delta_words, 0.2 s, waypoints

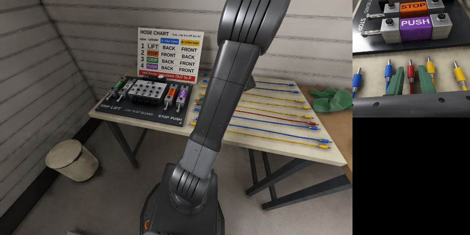R 139 478 547, -75 64 18, 23 0 97, 26. Base. Head 13 48. Camera 506, 0 74 67, 100 0 0

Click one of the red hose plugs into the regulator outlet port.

R left 4 down 10 away 1 tipaway 0 B500500500
